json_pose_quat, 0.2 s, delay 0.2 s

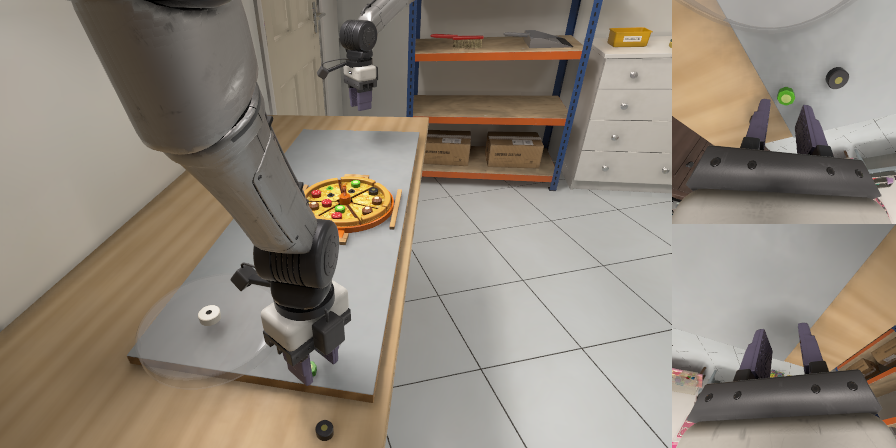R 208 -341 127, 0 0 -100, 64 -77 0, 35. L 86 463 54, 0 0 -100, -49 -87 0, 34. Base. Camera -70 800 495, 26 -80 -54, -96 -27 -6
{"right": {"position": [0.208, -0.341, 0.127], "rotation": [0.001, -0.939, -0.343, 0.002], "gripper": 0.035}, "left": {"position": [0.086, 0.463, 0.054], "rotation": [0.000, 0.967, -0.254, 0.000], "gripper": 0.034}, "base": [0.000, 0.000, 0.000]}

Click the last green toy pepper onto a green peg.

{"right": {"position": [0.208, -0.341, 0.126]}, "left": {"position": [0.085, 0.463, 0.042]}}
